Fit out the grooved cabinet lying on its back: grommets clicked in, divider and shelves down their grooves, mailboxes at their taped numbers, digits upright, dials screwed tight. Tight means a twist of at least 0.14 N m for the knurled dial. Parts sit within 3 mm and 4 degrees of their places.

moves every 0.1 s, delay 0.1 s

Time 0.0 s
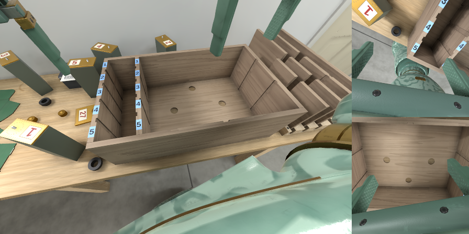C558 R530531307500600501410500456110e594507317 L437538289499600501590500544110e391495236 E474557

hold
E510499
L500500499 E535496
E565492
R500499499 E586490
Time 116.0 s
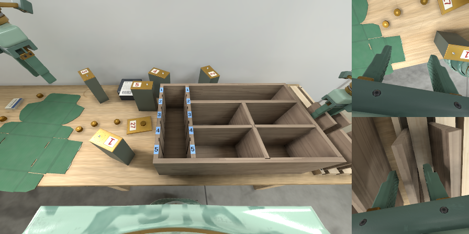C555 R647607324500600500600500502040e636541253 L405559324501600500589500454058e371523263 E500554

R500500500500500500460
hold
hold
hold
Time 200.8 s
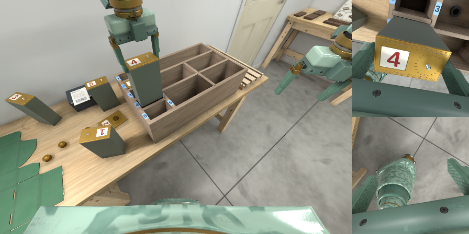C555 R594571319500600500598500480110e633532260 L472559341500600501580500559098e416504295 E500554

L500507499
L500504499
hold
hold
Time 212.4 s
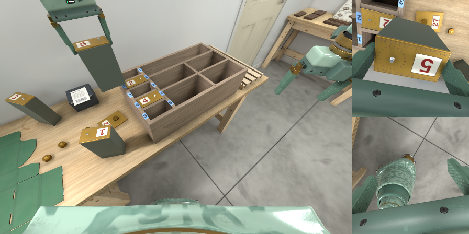C555 R594571319500600500598500480110e633532260 L435551352499600500419500441098e400522294 E500554

L546490474
L546489474
L546489474
L546490474
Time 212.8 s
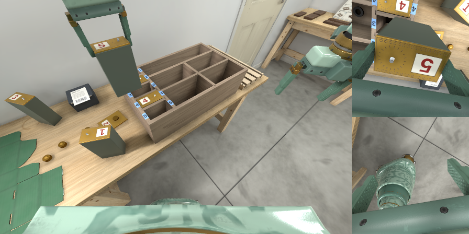C555 R594571319500600500598500480110e633532260 L457547340499600500419500441098e407514296 E500554

L546491474500499499500
L544494475
L536509479
L526522484
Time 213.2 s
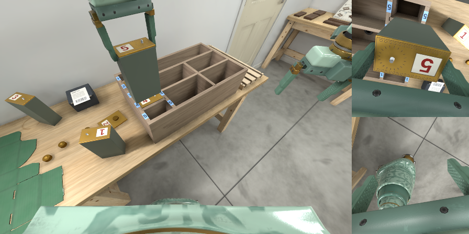C555 R594571319500600500598500480110e633532260 L474544331500600500420500441098e414510297 E500554

L514526491499500500500
L505522496
L501512499
L499503499
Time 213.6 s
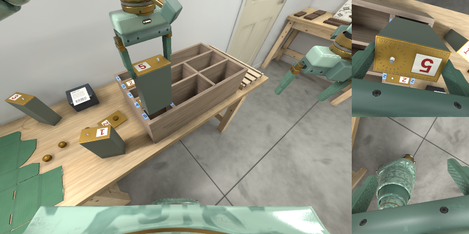C555 R594571319500600500598500480110e633532260 L482554327500600500420500441098e417515300 E500554

hold
hold
hold
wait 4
L500503499
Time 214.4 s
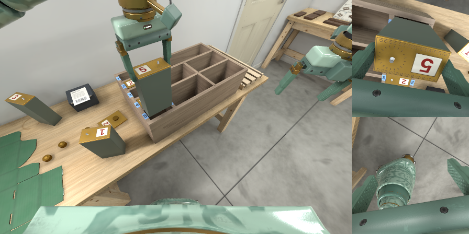C555 R594571319500600500598500480110e633532260 L482556327500600500420500441098e417516300 E500554

L500508499501499500500
L500510499
L500508499
L500507499
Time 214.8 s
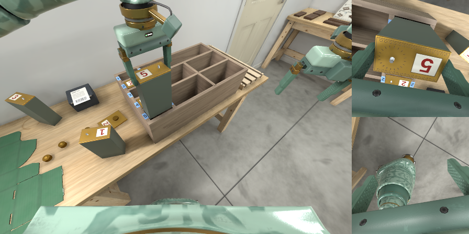C555 R594571319500600500598500480110e633532260 L482560327500600501420500440098e416518301 E500554

L500506499
L500504499
hold
hold
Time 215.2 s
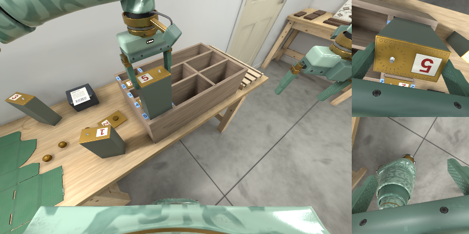C555 R594571319500600500598500480110e633532260 L482562327500600501420500440098e416520301 E500554

hold
L500511499
L500524500
L499531500
L500533499
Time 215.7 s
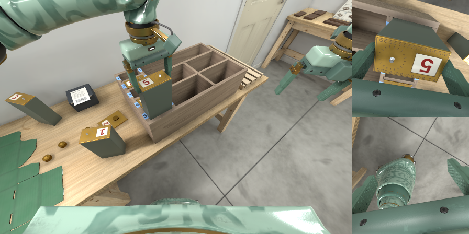C555 R594571319500600500598500480110e633532260 L482569327500600501420501440098e415527302 E500554

L500535498
L499535499
L499533499
L500529499
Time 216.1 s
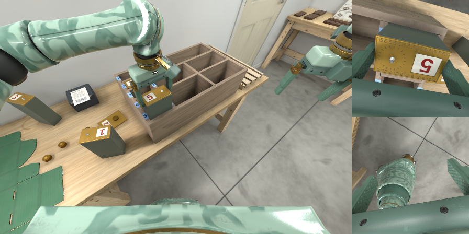C555 R594571319500600500598500480110e633532260 L482583327500600501420501440098e414535303 E500554

L500522499e500521499
L500515499e500516499
L500510499e500510499
L500508499e498506499
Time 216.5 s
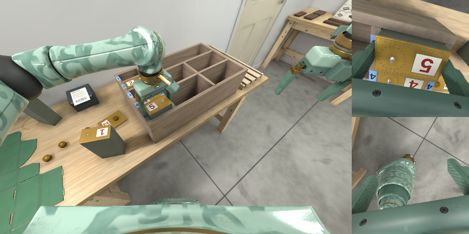C555 R594571319500600500598500480110e633532260 L482594327500600501420500440098e414544303 E500554

Le499503500
L499500499
hold
hold
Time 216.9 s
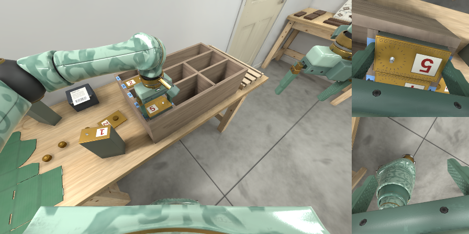C555 R594571319500600500598500480110e633532260 L482596326500600501420500440098e414545303 E500554

L500499499500500500509
hold
L500499499500500500509
L500498499500500499509
L502498496
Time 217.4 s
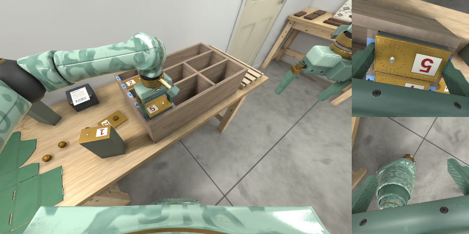C555 R594571319500600500598500480110e633532260 L482597327500600500420500440098e414546303 E500554

L504500493501500500509
L505499492
L506499491
L507499490
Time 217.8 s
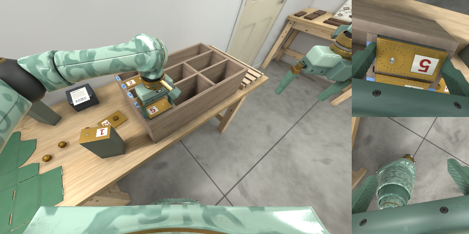C555 R594571319500600500598500480110e633532260 L483596325499600501420500441098e415545303 E500554

L506500491
L504499493
L502499496
L501499498499500499500
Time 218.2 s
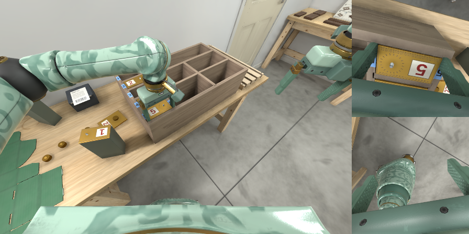C555 R594571319500600500598500480110e633532260 L485596322500600502420501440098e416545303 E500554

hold
hold
L501500499500500500512
hold
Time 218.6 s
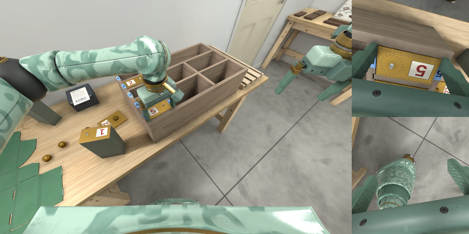C555 R594571319500600500598500480110e633532260 L485596322500600501420501440098e416545303 E500554

hold
L500500499
hold
hold
L500484499
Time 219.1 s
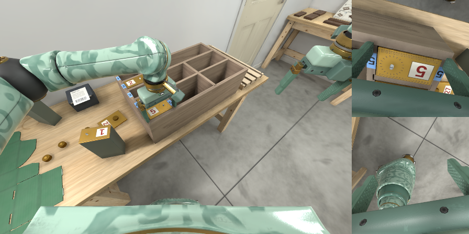C555 R594571319500600500598500480110e633532260 L485596322500600501420501440110e416545303 E500554

L498469499500498500500
L491465497500493500500
L484472494500485500500
L478485492500472500500
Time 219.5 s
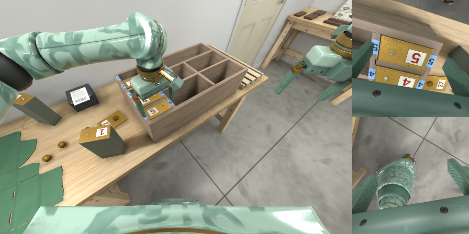C555 R594571319500600500598500480110e633532260 L483585321500600501425501434110e414537303 E500554

L475496491499461500500
L472502490499456500500
L469504489499455500500
L468504488499455500500
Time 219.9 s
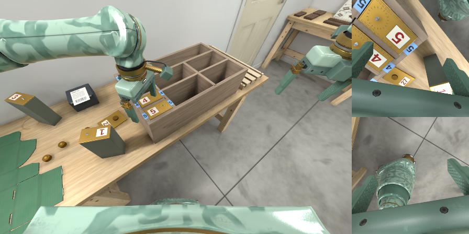C555 R594571319500600500598500480110e633532260 L472584317500600501472501404110e404529298 E500554

L467504487499455501500
L467504488499455501500
L468504488500455500500
L468504488500455500500
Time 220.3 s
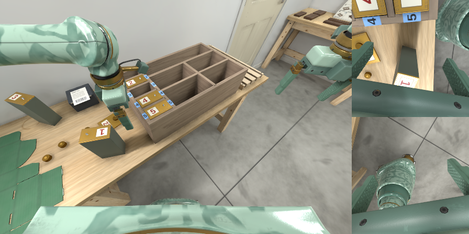C555 R594571319500600500598500480110e633532260 L458586312500600501539501408110e392525289 E500554

L467505488499456500500
L468505488499456500500
L468504488499456501500
L468504488499456501500
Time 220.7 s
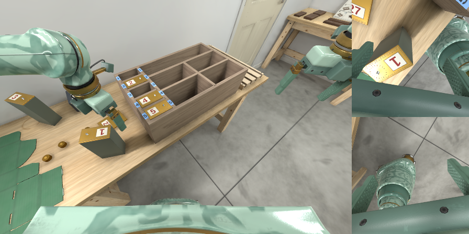C555 R594571319500600500598500480110e633532260 L442588306500600500591500459110e378523275 E500554

L468504488500456500500
L471504489500460500500
L476503490499467500500
L486501495499481501500
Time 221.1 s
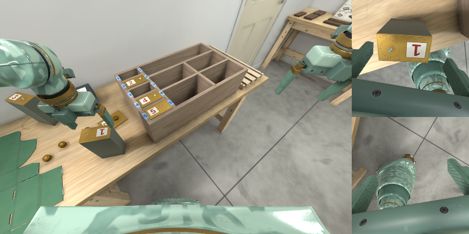C555 R594571319500600500598500480110e633532260 L431590301501600500599499512110e372525265 E500554

L495500498500493501500
hold
hold
L502509498500501500500
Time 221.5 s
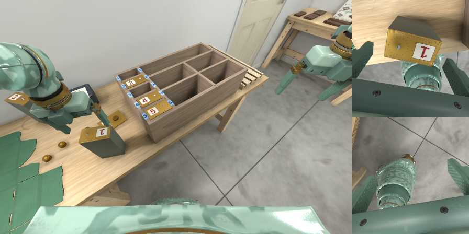C555 R594571319500600500598500480110e633532260 L429590300500600500597500523110e369526261 E500554

L505519497500502500500
L504521498
L501518499
L500517499
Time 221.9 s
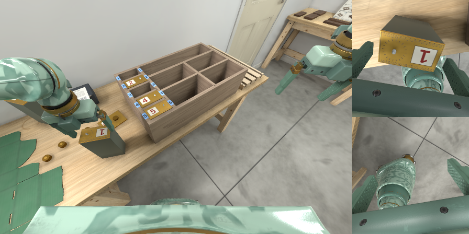C555 R594571319500600500598500480110e633532260 L430597300500600500598500522110e370528263 E500554

L500516499
L500510500
hold
hold
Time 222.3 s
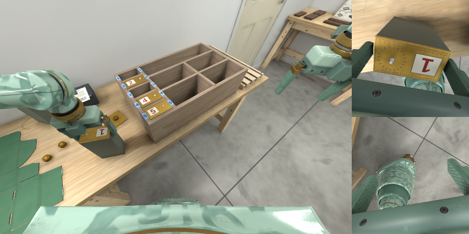C555 R594571319500600500598500480110e633532260 L430603300500600500598500521110e370531264 E500554

L500499499
L500499499500500500460
L500499500500500500460
L500500500500500500460
L500500500500500500490
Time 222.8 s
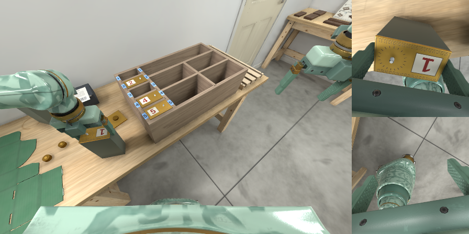C555 R594571319500600500598500480110e633532260 L430602300500600500598500521098e370531264 E500554

L500500500500500500490
L500500500500500500490
L500497499
L500485499
L500469500
L500456500
L501447500
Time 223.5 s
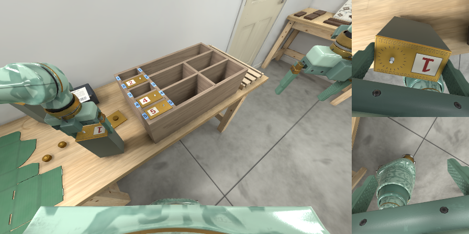C555 R594571319500600500598500480110e633532260 L430596299500600499598500522098e370529262 E500554

L501443500
L501443500
L501445500
L500446500
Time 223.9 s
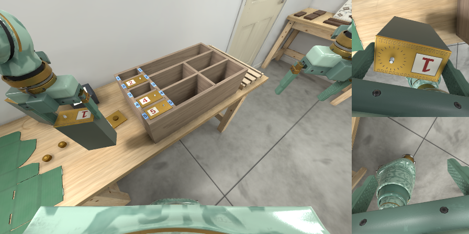C555 R594571319500600500598500480110e633532260 L430574299500600499598500521098e371520260 E500554

L500451500
L501459500
L501475500
hold
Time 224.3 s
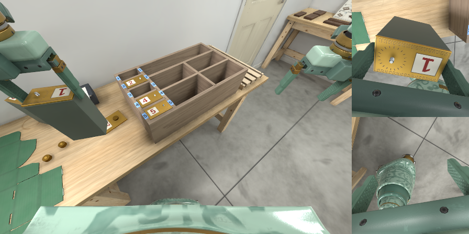C555 R594571319500600500598500480110e633532260 L430553300500600500598500521098e373510258 E500554

hold
hold
hold
B503500502
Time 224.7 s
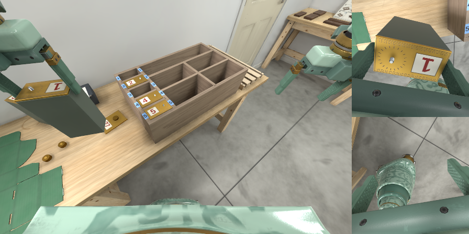C555 R594571319500600500598500480110e633532260 L430552300500600500598500521098e373510258 E500554

B507500507
B512501512
B516502516
B520502519
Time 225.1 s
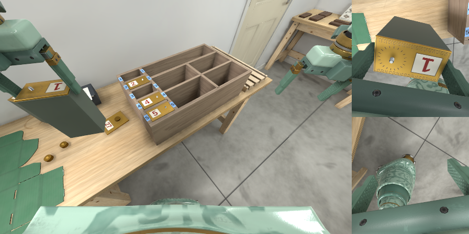C555 R594571319500600500598500480110e633532259 L430552300500600500598500521098e373510258 E500554

B523502523
B525502525
B526502526
B527503527
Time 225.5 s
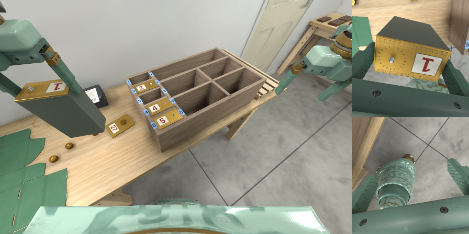C555 R594571319500600500598500480110e634532258 L430552300500600500598500521098e374510258 E500554

B527503526
B526502525
B523502522
B519502519
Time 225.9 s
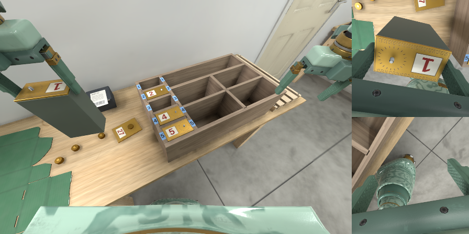C555 R594571319500600500598500480110e634532258 L430552300500600500598500521098e374510258 E500554

B515501515
B511501512
B507501507
hold
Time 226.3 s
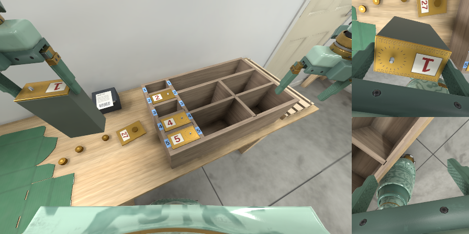C555 R594571319500600500598500480110e633532259 L430552300500600500598500521098e373510258 E500554

hold
hold
hold
hold
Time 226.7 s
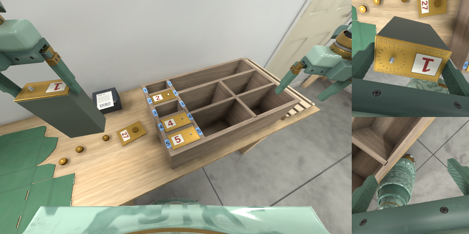C555 R594571319500600500598500480110e633532261 L430552300500600500598500521098e373510258 E500554

hold
hold
L508498508500511500500
L515497517500523500500
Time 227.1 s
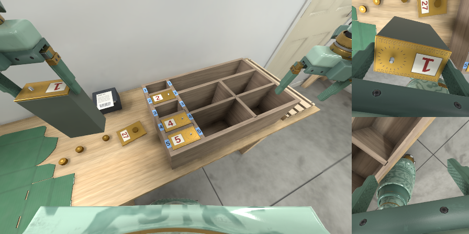C555 R594571319500600500598500480110e633532260 L431552300500600500598500520098e373510258 E500554

L518497521500527500500
L519497521500528500500
L518497521501529500500
L518497521501529500500
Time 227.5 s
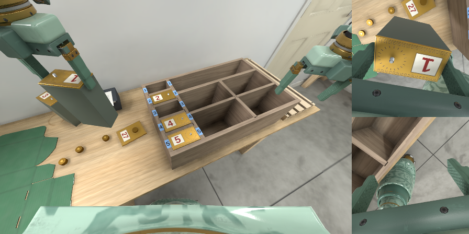C555 R594571319500600500598500480110e633532260 L438551309500600500598500479098e379508268 E500554

L519497522500529500500
L519497522500529500500
L519498522500529500500
L518498521501528500500
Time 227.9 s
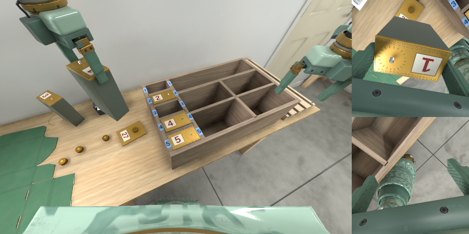C555 R594571319500600500598500480110e633532260 L447551320500600500577500436098e389510281 E500554

L518497521501528499500
L518496521500529499500
L518497521500529500500
L519497521501528500500
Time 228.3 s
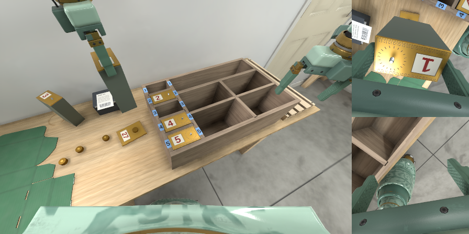C555 R594571319500600500598500480110e633532260 L455550330500600499543499410098e398513290 E500554

L519497521501528500500
L518497521501528500500
L518497521501529500500
L518497521500529500500
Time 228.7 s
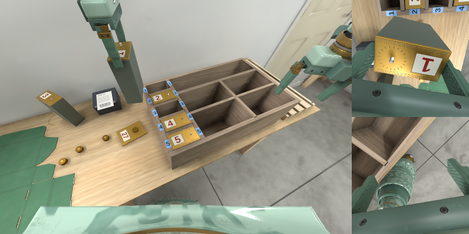C555 R594571319500600500598500480110e633532260 L462549339500600500502500400098e408516297 E500554

L518497521500528500500
L518497521501528499500
L518497521501529499500e530503510
L518497521501529500500e531500507
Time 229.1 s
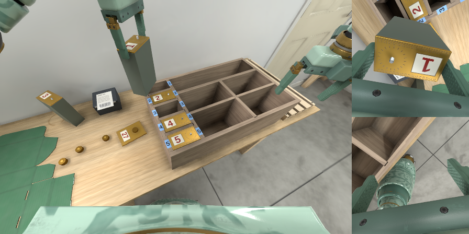C555 R594571319500600500598500480110e633532260 L469549348501600499465500406098e418519302 E500554

L517497520501529500500e533501507
L515498517501528500500e530500505
L513503515501527500500e525504503
L511507512501527500500
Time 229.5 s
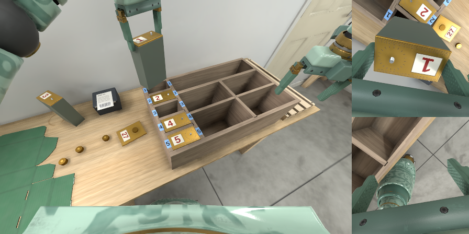C555 R594571319500600500598500480110e633532260 L476549356500600500429500429098e431520305 E500554

L507514508500526500500
L503516504500523500500
L501511501501513500500
L499502499501504500500
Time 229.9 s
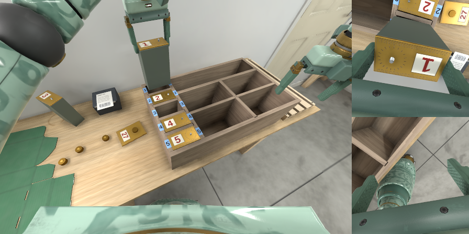C555 R594571319500600500598500480110e633532260 L479555359500600500409500458098e438525306 E500554

hold
hold
L500502499
L499507498500501500500
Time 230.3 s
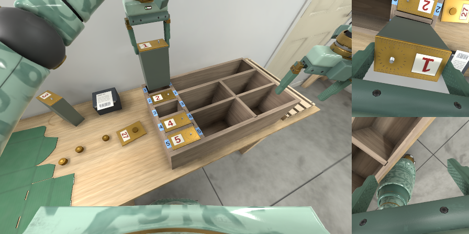C555 R594571319500600500598500480110e633532260 L479556359500600500409500459098e437527307 E500554

L498508498
L499507499
L500506499
L500506499
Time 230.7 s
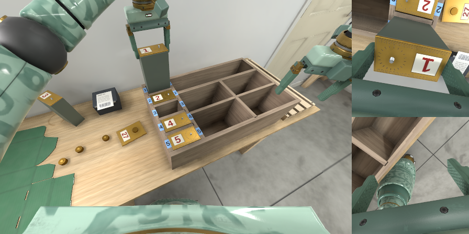C555 R594571319500600500598500480110e633532260 L478560359500600500408500460098e436530307 E500554

hold
L500500499500500500500
hold
hold
hold
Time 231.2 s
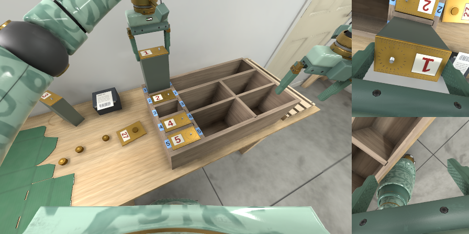C555 R594571319500600500598500480110e633532260 L478561359499600500408500460098e435531307 E500554

L499510499
L499523499
L500532499
L500534499
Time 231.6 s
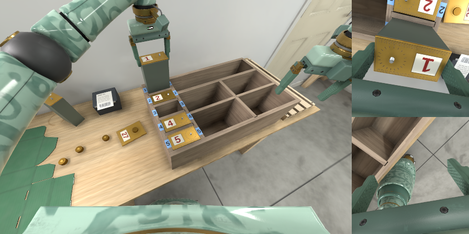C555 R594571319500600500598500480110e633532260 L478568359500600501408500460098e434535307 E500554

L500534499
L500535498
L500533498
L500529499
